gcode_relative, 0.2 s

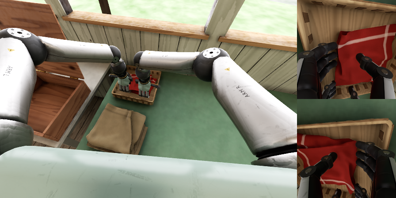R 600 61 55, 21 -4 -98, -96 17 -21, 40, tips 0 -29 145, 23 28 147, 0 28 146, -23 28 147. L 627 191 62, 21 -4 -98, 96 -18 22, 40, tips 0 30 145, 23 -28 147, 0 -28 147, -23 -28 147. Base. Head 5 57. Camera 126 7 701, 53 4 -84, 8 -100 0

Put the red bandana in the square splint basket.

T1 G91 G1 X0.5 Y0.1 Z0.1 A0.0 B0.0 C0.0 S39.7
T2 G91 G1 X0.0 Y0.0 Z0.0 A0.0 B0.0 C0.0 S40.7
